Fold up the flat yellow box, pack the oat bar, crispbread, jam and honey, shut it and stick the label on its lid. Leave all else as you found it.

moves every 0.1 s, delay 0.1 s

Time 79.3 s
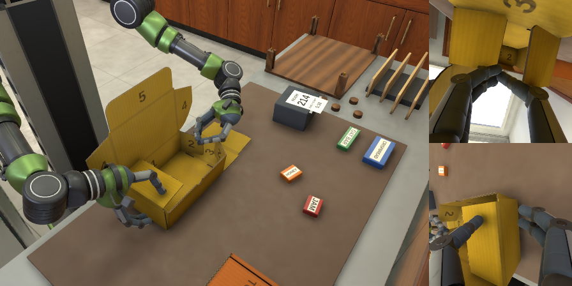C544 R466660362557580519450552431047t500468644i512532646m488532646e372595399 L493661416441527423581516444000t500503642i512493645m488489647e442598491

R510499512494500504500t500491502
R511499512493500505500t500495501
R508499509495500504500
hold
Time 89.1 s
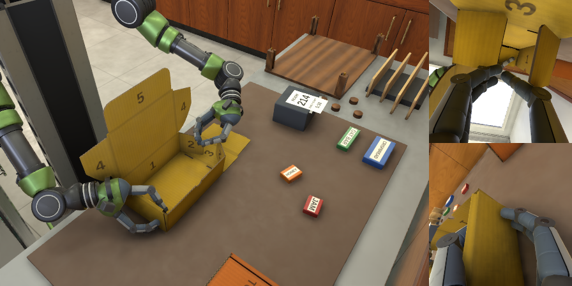C544 R467672360587545482454562437024t500475644i512509642m488524645e371595401 L492661416440526424580516443001t500509645i512494644m488489647e443598490

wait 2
R504516504
hold
R504517504
R503503497500500500500 L503502497500500500500
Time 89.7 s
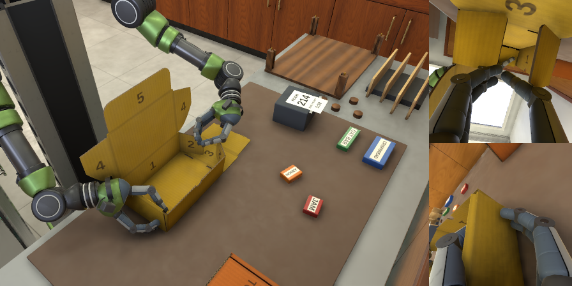C544 R467672360586547481453562437024t500475644i512508641m488522645e370595402 L492661416440526424580516443001t500510645i512495644m488489647e444598490

hold
hold
hold
hold
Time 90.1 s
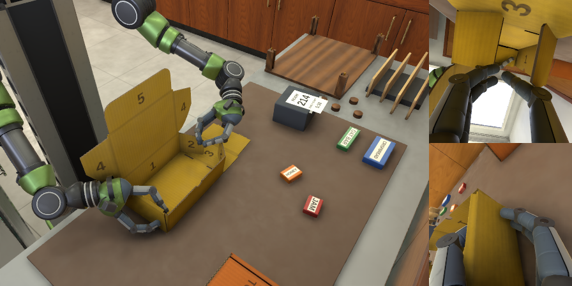C544 R468672359586548481452561436023t500476644i512508642m488523646e369596404 L494661416441527424581516443003t500510645i512490646m488489647e442598491

R500500500500500500500
hold
hold
hold
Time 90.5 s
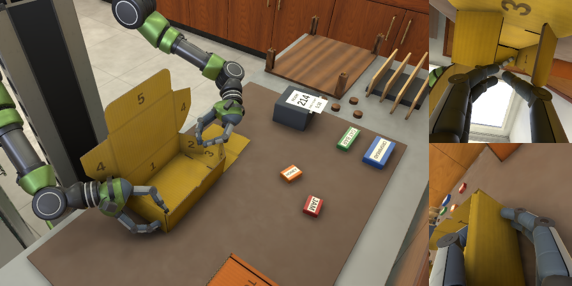C544 R468672360586548481452560436023t500477644i512509642m488523646e368596404 L494661415441526424581516443004t500511645i512490646m488489647e442598491

R499500500500500500500 L498503500
hold
Rt500521492m500480493
hold
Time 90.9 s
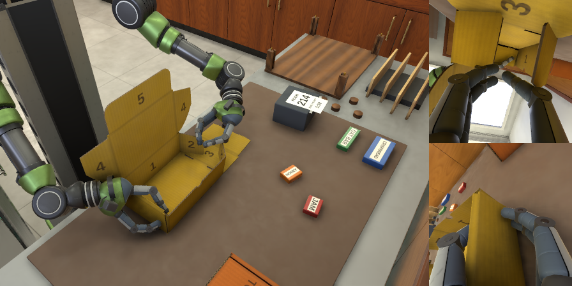C544 R468671360585549481452559435022t500477644i512510642m488524646e368596404 L494661415441526424581515443004t500511645i512489646m488489647e443598491

R499500500500500500500
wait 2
R499500500
hold
Rt500511497i500496499m500488497
Rt500501500i500499500m500499500
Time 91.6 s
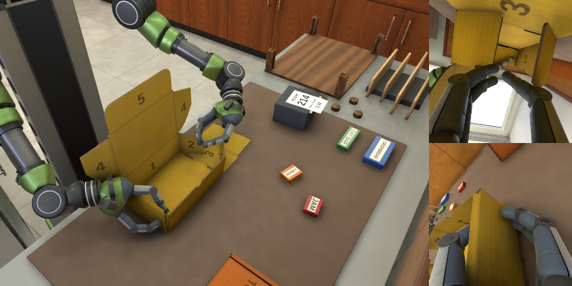C544 R468671360585549481452559435022t500478644i512510643m488523646e368596405 L494661415441527424581515443004t500511645i512489646m488489647e443598491

Rt500499500i500501500m500501500
Rt500498500i500503500m500503500
Rt500498499i500504500m500504500
Rm500503500
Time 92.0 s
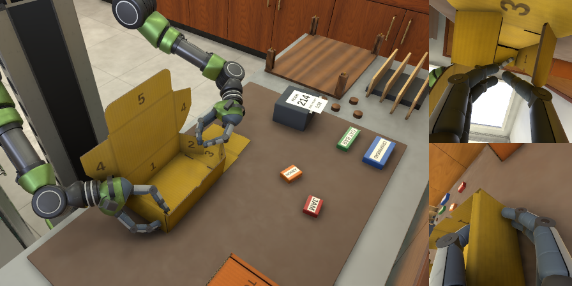C544 R468671360585549481452559435028t500473645i512511643m488526646e368596405 L494661415441527424581515443004t500511645i512489646m488489647e443598491

hold
Rm500499500
Rt500502500m500499500
Rt500503500
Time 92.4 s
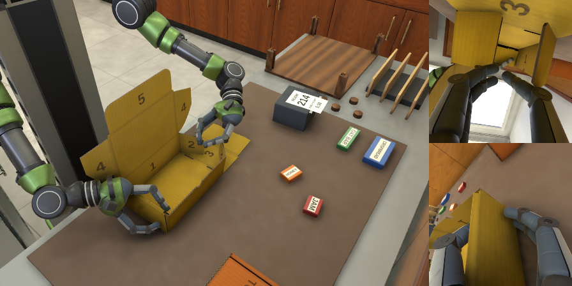C544 R468671360585549481452559435032t500471644i512514643m488527646e368596404 L494661415441527424581515443004t500511645i512489646m488489647e443598491

R500500500499500501500
R502502502497499504500
R504502504493498509500t500504499
R504501505490497512500
R504498506487496514500 L498503500501500502500
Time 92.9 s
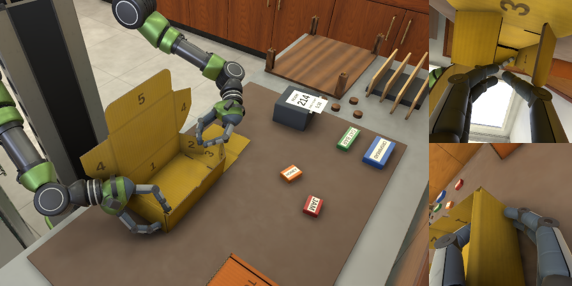C544 R469672360582554480449551431031t500473644i512515643m488527647e367597406 L494661415441527424581515443004t500511645i512489646m488489647e443598491

R504497507487496515500 L498503500502498503500
R505496507488497513500 L498504501502497504500
R503498505492498509500 L498505501502496505500
Rt500501500i500496499 L499505502502496505500
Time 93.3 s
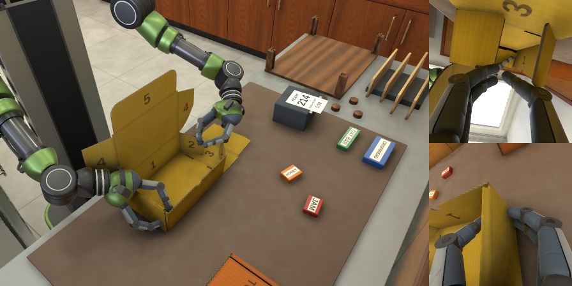C544 R469671361574562475446534423032t500474643i512518643m488527647e363597411 L494661415443527422582518446003t500511645i512491646m488489647e441598491

Ri500495499 L499506502503495505500
Ri500494499 L499506501503496505500
Ri500493499
hold
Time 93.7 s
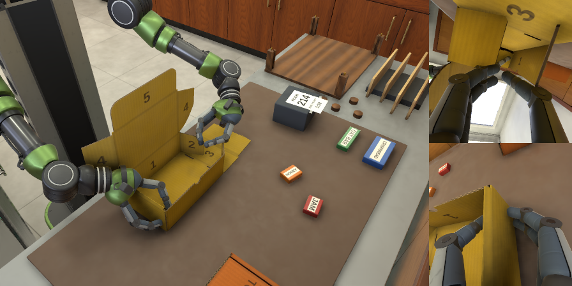C544 R469671361574563475446532422032t500474644i512518643m488527647e363597411 L494661416446527420584522451003t500510645i512490646m488489647e439598492

Rt500501500i500492499
Rt500500501i500491498
Rt500500501
Rt500501500i500491498
Rt500501499i500490497
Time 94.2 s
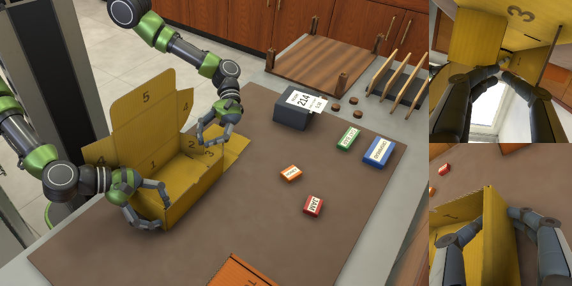C544 R469671361573563475446532423032t500473644i512517644m488527647e363597411 L495661416447527420584523451003t500510645i512490646m488489647e439598492

Rt500499501i500501502
Rt500502500i500502502m500497499
R502502502t500506499i500499501m500494499
R501502501t500514496i500491497m500488497
Rt500521493i500483494m500482495
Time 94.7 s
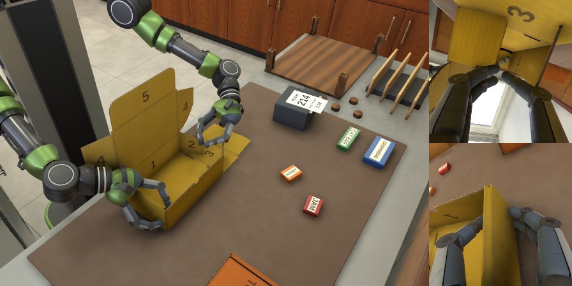C544 R469671361573563475446532422029t500477644i512519645m488525646e363597411 L495661416446527420584523451003t500510645i512490646m488489647e439598492

R500502501t500518493i500482493m500481494
R500502501t500514495i500480493m500479494
R500502502i500481493m500480494
R500502502
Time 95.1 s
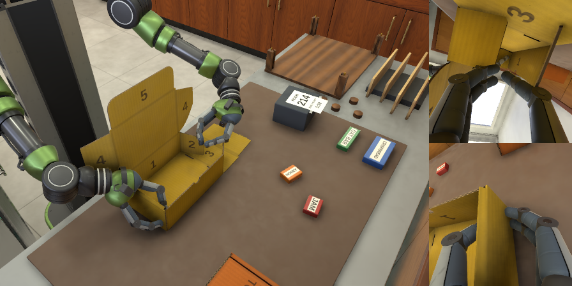C544 R469671360573563474445532423014t500485642i512513644m488520645e363597411 L495661416447527420584523452003t500510645i512490646m488489647e439598492

R500502503
R500502502m500484494
Rm500484495
R499502502
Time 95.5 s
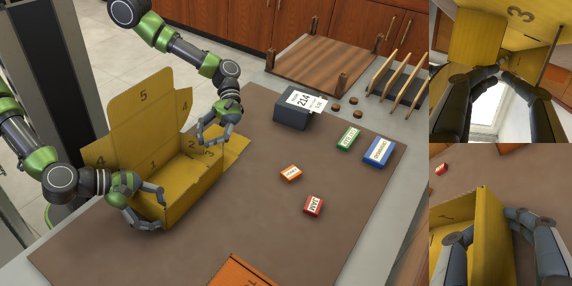C544 R469672360573563474445531422013t500485642i512512644m488518645e364597410 L495661416447527420584523451003t500510645i512490646m488489647e439598492

hold
R499502502
R499502502
R499502501501500500500
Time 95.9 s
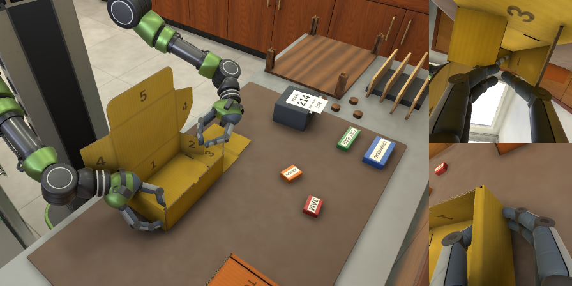C544 R468672360573563474445532422011t500485642i512510643m488517645e364597410 L495661416447527420584523451003t500510645i512490646m488489647e439598492

Rt500514496i500484493m500485495
R499501502501500499500
R499499501502500498500
R498498500503501496500t500514494i500483492m500484494
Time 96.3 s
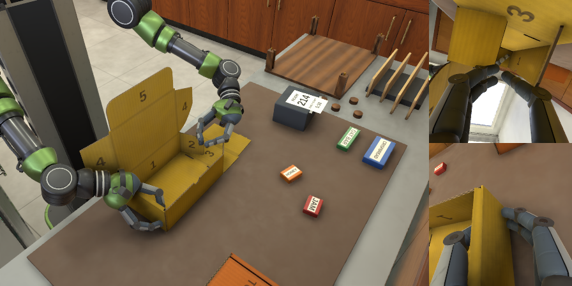C544 R468672360573563474445532423009t500487643i512509644m488516645e364597410 L495661416446527420584523451003t500510645i512490646m488489647e439598492

R498496499504501495500
R497496498503501494500
R497496498503500495500
L496504500
